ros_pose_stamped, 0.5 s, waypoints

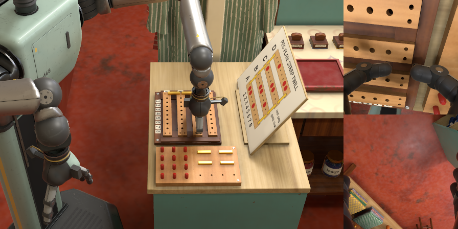R 421 -382 282, 0 0 -100, 0 100 0, 126, tips 0 -75 145, 23 74 147, 0 74 147, -23 74 147. L 519 235 43, -4 7 -100, 46 -88 -8, 20, tips 0 20 129, 23 -102 130, 0 -18 131, -23 -101 131. Base. Camera 1007 -999 1300, -32 67 -67, 90 44 1
right_pose: {position: {x: 0.4207, y: -0.3821, z: 0.2820}, orientation: {x: 0.000, y: -1.000, z: 0.000, w: 0.002}}
right_gripper: {position: 0.1261}
right_thumb: {thumb_x: 0.0000, thumb_y: -0.0754, thumb_z: 0.1451}
right_index: {index_x: 0.0230, index_y: 0.0737, index_z: 0.1467}
right_middle: {middle_x: 0.0000, middle_y: 0.0737, middle_z: 0.1467}
right_ring: {ring_x: -0.0230, ring_y: 0.0737, ring_z: 0.1467}
left_pose: {position: {x: 0.5186, y: 0.2354, z: 0.0434}, orientation: {x: -0.970, y: -0.239, z: 0.011, w: 0.036}}
left_gripper: {position: 0.0203}
left_thumb: {thumb_x: 0.0000, thumb_y: 0.0202, thumb_z: 0.1291}
left_index: {index_x: 0.0230, index_y: -0.1016, index_z: 0.1302}
left_middle: {middle_x: 0.0000, middle_y: -0.0178, middle_z: 0.1311}
left_ring: {ring_x: -0.0230, ring_y: -0.1012, ring_z: 0.1306}
base: {forward: 0.0000, left: 0.0000, turn_left: 0.000}

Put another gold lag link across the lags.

right_pose: {position: {x: 0.4211, y: -0.3832, z: 0.2814}, orientation: {x: 0.000, y: -1.000, z: -0.001, w: 0.002}}
right_thumb: {thumb_x: 0.0000, thumb_y: -0.0753, thumb_z: 0.1451}
right_index: {index_x: 0.0230, index_y: 0.0736, index_z: 0.1468}
right_middle: {middle_x: 0.0000, middle_y: 0.0736, middle_z: 0.1468}
right_ring: {ring_x: -0.0230, ring_y: 0.0736, ring_z: 0.1468}
left_pose: {position: {x: 0.5944, y: 0.1236, z: 0.0352}, orientation: {x: -0.970, y: -0.239, z: 0.010, w: 0.035}}
left_gripper: {position: 0.0207}
left_thumb: {thumb_x: 0.0000, thumb_y: 0.0200, thumb_z: 0.1291}
left_index: {index_x: 0.0230, index_y: -0.1029, index_z: 0.1289}
left_middle: {middle_x: 0.0000, middle_y: -0.0179, middle_z: 0.1310}
left_ring: {ring_x: -0.0230, ring_y: -0.1030, ring_z: 0.1287}
